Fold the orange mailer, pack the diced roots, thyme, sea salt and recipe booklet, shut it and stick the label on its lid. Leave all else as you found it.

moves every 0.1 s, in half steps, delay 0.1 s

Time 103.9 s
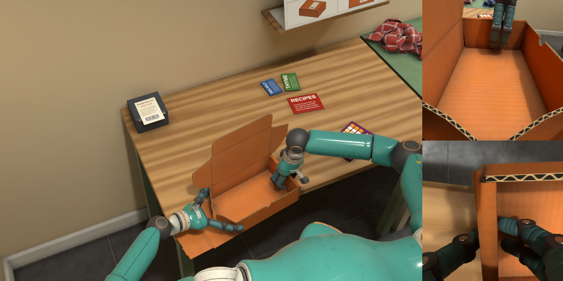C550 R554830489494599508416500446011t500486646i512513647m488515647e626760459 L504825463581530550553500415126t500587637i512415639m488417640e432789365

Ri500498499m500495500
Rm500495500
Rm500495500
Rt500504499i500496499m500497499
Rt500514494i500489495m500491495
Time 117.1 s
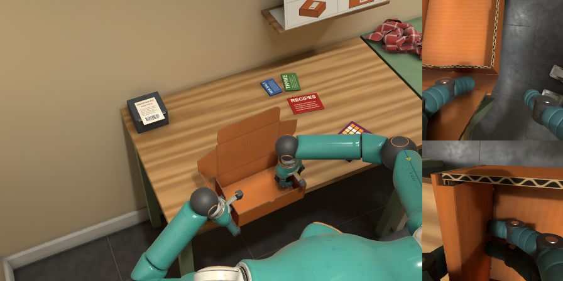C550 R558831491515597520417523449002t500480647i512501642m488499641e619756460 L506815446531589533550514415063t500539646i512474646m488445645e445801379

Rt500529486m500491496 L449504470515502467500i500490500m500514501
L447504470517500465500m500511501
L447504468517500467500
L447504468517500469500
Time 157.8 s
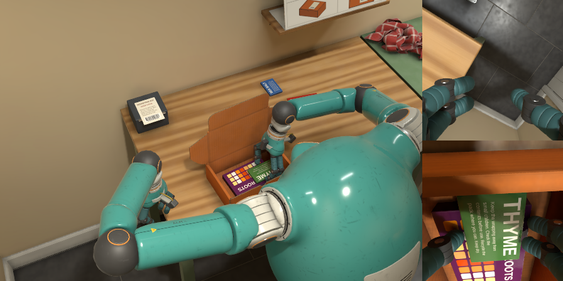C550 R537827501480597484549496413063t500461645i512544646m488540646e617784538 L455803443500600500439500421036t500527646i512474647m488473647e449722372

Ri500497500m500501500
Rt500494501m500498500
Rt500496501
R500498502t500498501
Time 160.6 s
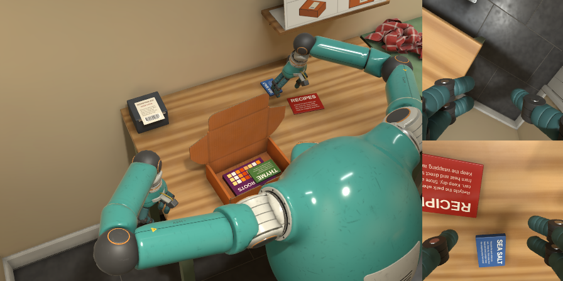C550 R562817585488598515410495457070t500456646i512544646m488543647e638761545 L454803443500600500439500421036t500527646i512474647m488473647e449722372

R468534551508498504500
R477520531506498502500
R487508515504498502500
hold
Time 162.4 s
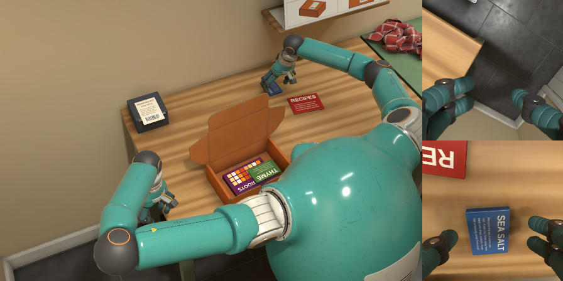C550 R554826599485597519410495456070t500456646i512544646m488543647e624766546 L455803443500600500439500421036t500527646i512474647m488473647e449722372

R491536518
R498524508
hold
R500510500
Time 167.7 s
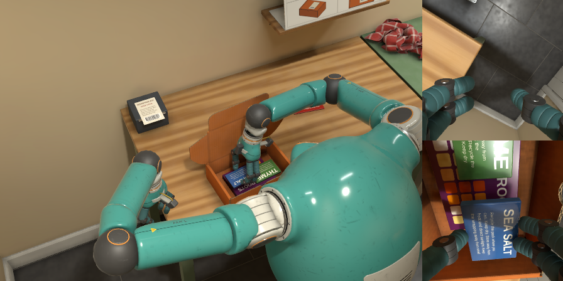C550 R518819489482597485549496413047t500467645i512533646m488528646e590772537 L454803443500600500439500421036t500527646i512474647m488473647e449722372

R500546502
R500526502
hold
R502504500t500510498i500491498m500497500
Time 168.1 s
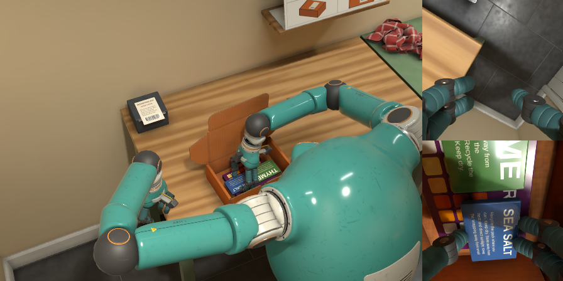C550 R517827489481597485549496413047t500467645i512533646m488528646e592777535 L454803443500600500439500421036t500527646i512474647m488473647e449722372

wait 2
Rt500505499i500495499m500498500
Rt500499500i500500501m500499500
Rt500498500i500501500m500502500
Rt500497500i500503500m500503500
Rt500497500i500504500m500505500
Rt500492500i500509500m500513501
Rt500490500i500511500m500517501
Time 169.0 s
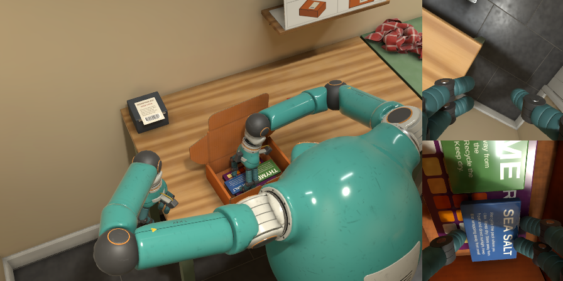C550 R517827489481597485549496413051t500464645i512536646m488529645e592777535 L454803443500600500439500421036t500527646i512474647m488473647e449722372

Rt500489500i500512500m500512501
Rt500491500i500505500m500505500
Rt500493500i500499500
Ri500497500m500499500
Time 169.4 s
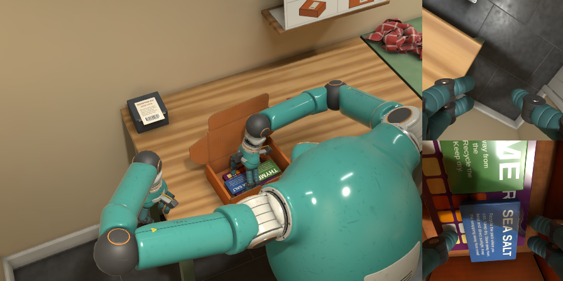C550 R518827489481597485549496413073t500455645i512546647m488544647e592777535 L455803443500600500439500421036t500527646i512474647m488473647e449722372

hold
R500494502t500499500
R500484500
R500462500t500503500
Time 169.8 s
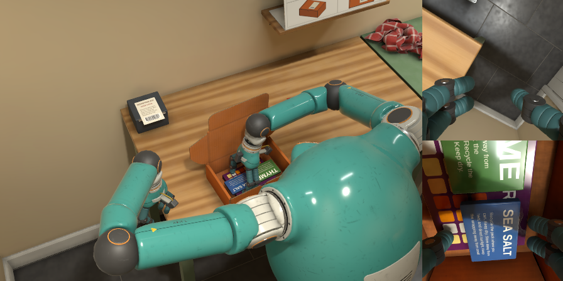C550 R518826489481597485549496413075t500451645i512543647m488543647e592777536 L454803443500600500439500421036t500527646i512474647m488473647e449722372

R502438500t500504500
R500426500506500494500t500504500
R498434498515498481500
R508452502517500477500
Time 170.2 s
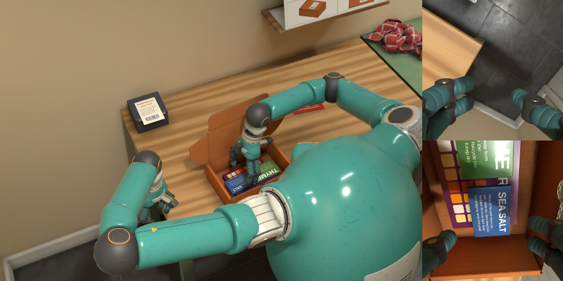C550 R518814489484598488549497413071t500455645i512543647m488543647e589771537 L455803443500600500439500421036t500527646i512474647m488473647e449722372

R531476513511502486500
R563492531504504494500
R594496550502506496500
R615498559504508494500
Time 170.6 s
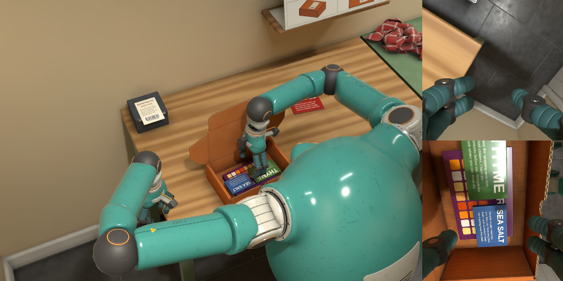C550 R527809494493600495547499412070t500455645i512543647m488543647e587764539 L454803443501600500439500421036t500527646i512474647m488473647e449722372

R621496561504508494500
R621496561504508494500
R623496563504508492500
R619496571504508494500
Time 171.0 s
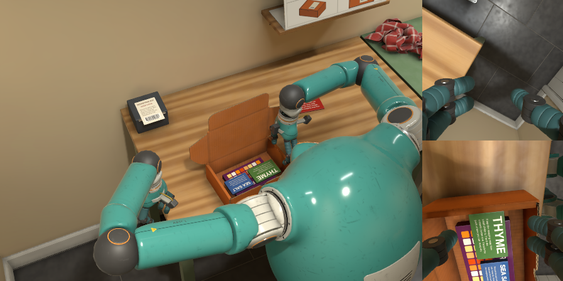C550 R553808506497600498542500409070t500455645i512543647m488543647e613762546 L454803443501600500439500421036t500527646i512474647m488473647e449722372

R609498582504508496500
R592500594502508496500
R569502609500508498500
R543506622500508500500
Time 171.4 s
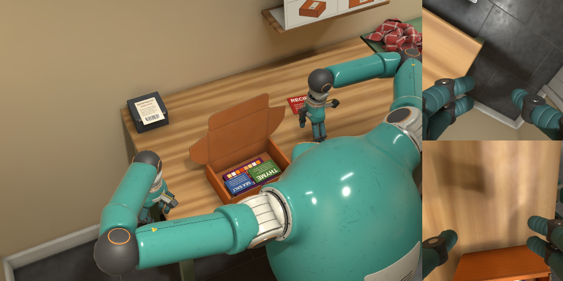C550 R576807524500600500536500407070t500455645i512543647m488543647e645754545 L455803443500600500439500421036t500527646i512474647m488473647e449722372

R519510631500508500500
R506512638502510500500
R500512638502510500500
R498512636502508500500
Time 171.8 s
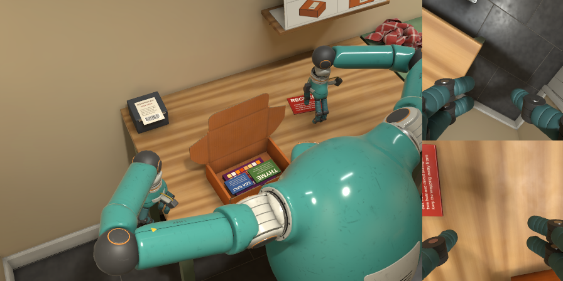C550 R581810553500600499530499404070t500455645i512543647m488543647e655750541 L454803443500600500439500421036t500527646i512474647m488473647e449722372

R498512632502508500500
R499510616502506500500
R498508586502504500500
R496506550
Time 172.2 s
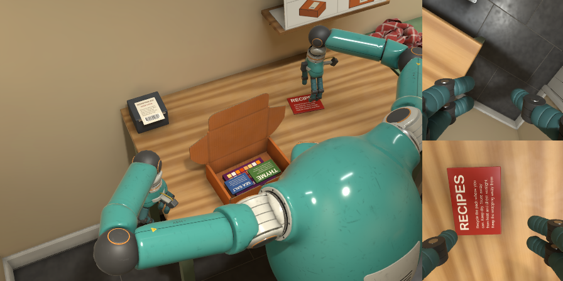C550 R582812579500600499525499403070t500455645i512543647m488543647e648752544 L454803443500600500439500421036t500527646i512474647m488473647e449722372

R497502520502502500500
hold
hold
hold
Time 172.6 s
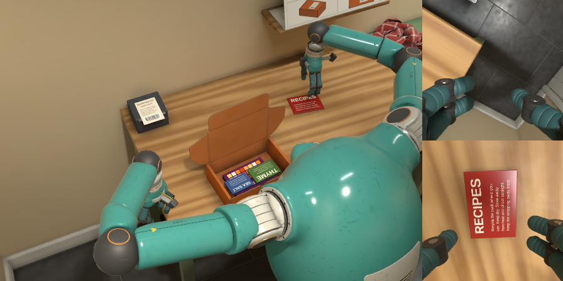C550 R582812583500600500524500403070t500455645i512543647m488543647e645753545 L454803443500600500439500421036t500527646i512474647m488473647e449722372

R500524500t500492500i500508500m500509500
R500548500t500486500i500515500m500515500
R500570500
R500578500
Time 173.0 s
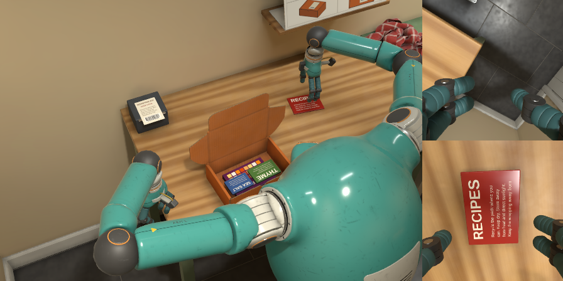C550 R582819583500600500524500403089t500446645i512552647m488553647e645755545 L454803443500600500439500421036t500527646i512474647m488473647e449722372

R502570500
R500552500500500500500
R500536502t500499500
R500526500
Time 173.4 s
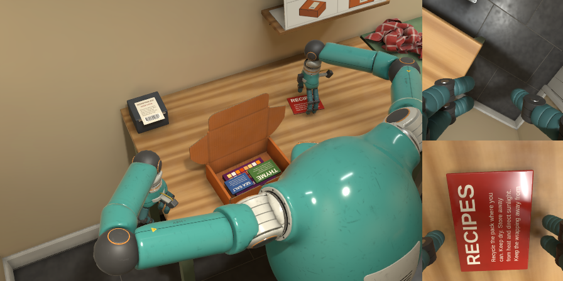C550 R582832583500600499524499403098t500442645i512558647m488557647e644762544 L454803443500600500439500421036t500527646i512474647m488473647e449722372

hold
hold
hold
hold
R502502498t500509500i500491500m500491500
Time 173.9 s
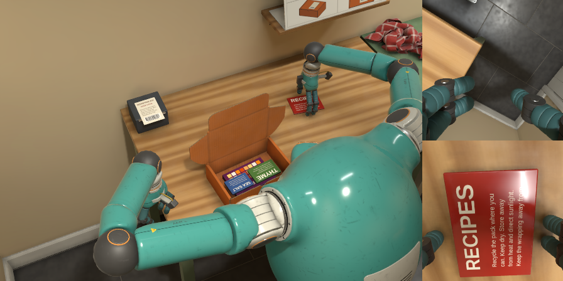C550 R582834584500600499524499403100t500441645i512558646m488558646e643763543 L454803443500600500439500421036t500527646i512474647m488473647e449722372

R502496498t500513500i500487500m500488500
R502494500i500487500m500487500
Ri500487500m500488500
Rt500501500i500493500m500488500
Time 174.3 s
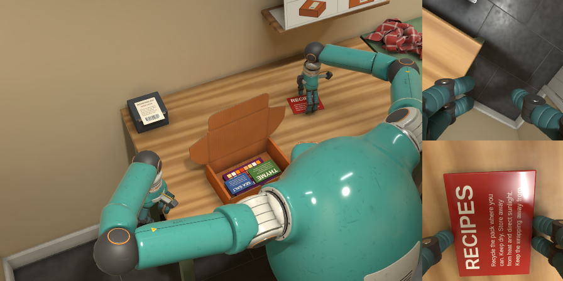C550 R582833583500600499524499403078t500452645i512547646m488547646e643763543 L454803443500600500439500421036t500527646i512474647m488473647e449722372

Rt500493500i500499500m500499500
Rt500502500i500494500m500495500
Rt500506500i500492500m500494500
Rt500510500i500491500m500492500
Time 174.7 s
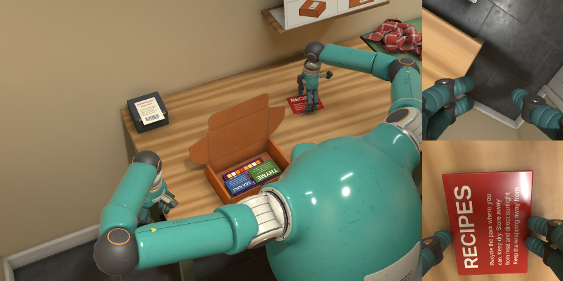C550 R582833583500600499524499403073t500450645i512542646m488541646e643762543 L454803443500600500439500421036t500527646i512474647m488473647e449722372

Rt500509500i500491500m500491500
R500502500t500508500i500492499m500492499
Rt500507500i500492499m500492499
Rt500508499i500492499
Rt500510499i500491499m500491499
Rt500511499
Rt500512499i500490499m500490499
Ri500489499
R500496500t500513498i500489498m500489498
R500488500
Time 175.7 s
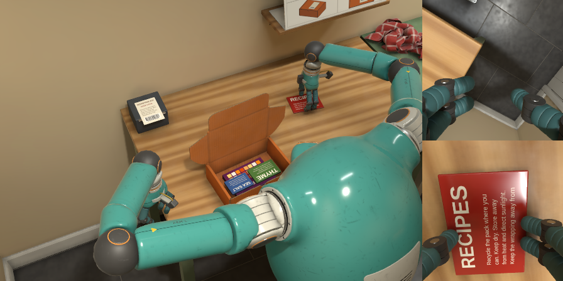C550 R582832583500600499524499403062t500456645i512536647m488536647e643762543 L454803443500600500439500421036t500527646i512474647m488473647e449722372

R498474502500500500500
R498458500
R500438498e504464506
R500424500
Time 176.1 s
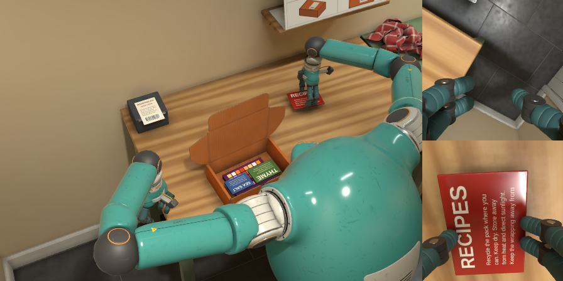C550 R582826583500600499524499403062t500456645i512536646m488536647e644760544 L454803443500600500439500421036t500527646i512474647m488473647e449722372

R500426500
R500440500
R500464500
R500488500
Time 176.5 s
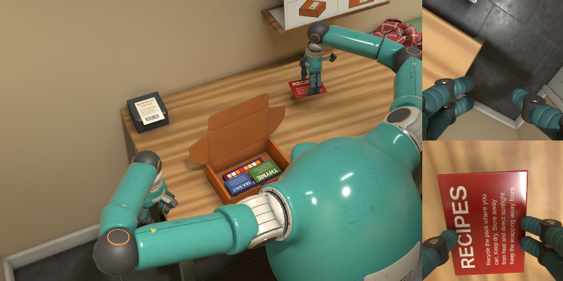C550 R582811583500600499524499403062t500456645i512536646m488536647e645752545 L454803443500600500439500421036t500527646i512474647m488473647e449722372

hold
hold
R501498470500498500500
R499496436500496500500
R500492400500494500500
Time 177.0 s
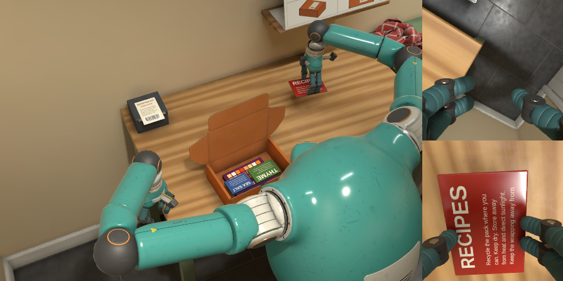C550 R582811581500600499524499403062t500456645i512536646m488536647e646752544 L454803443500600500439500421036t500527646i512474647m488473647e449722372

R501492374500492500500
R500492360500490500500
R500492358500490500500
R498492358498492500500
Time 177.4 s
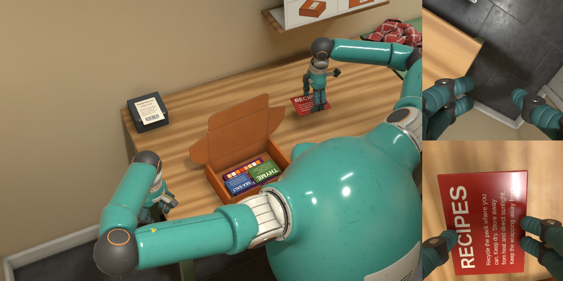C550 R581809556500600501530501405062t500456645i512536646m488536647e654750542 L455803443500600500439500421036t500527646i512474647m488473647e449722372

R490492364498492500500
R467494369498490498500e441520520
R441498378498490498500
R414500396498490498500
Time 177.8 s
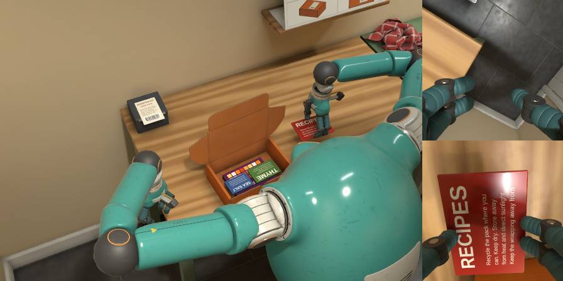C550 R578807527500600501536501407062t500456645i512536646m488536647e650752543 L455803443500600500439500421036t500527646i512474647m488473647e449722372

R396502408498490500500
R385504423498490500500e338522503
R377506433500492500500e341494491
R373506437500492500500e351490474
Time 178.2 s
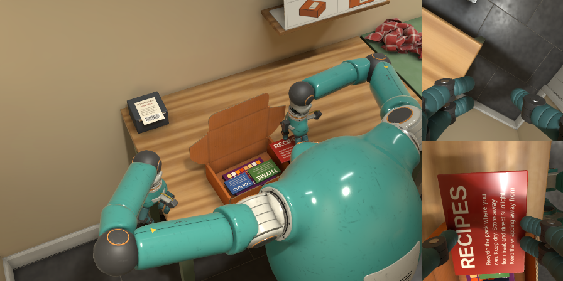C550 R556808507500600500543500410062t500456645i512536646m488536647e618760547 L454803443500600499439500421036t500527646i512474647m488473647e449722372

R377508441500490502500e368500461
R402528456498492500500
R431546475
R464560494498498502500
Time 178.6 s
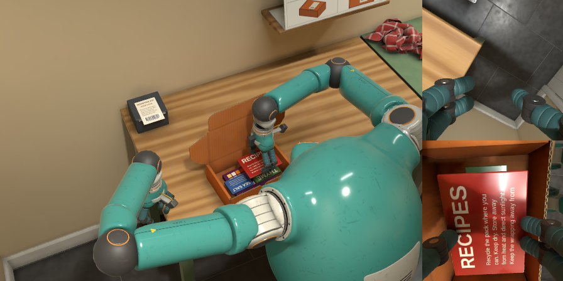C550 R531811496501600500548500412062t500456645i512536646m488536647e589760541 L454803443500600499439500421036t500527646i512474647m488473647e449722372

R488566502498498502500
R498552504
R500530502
R500512500
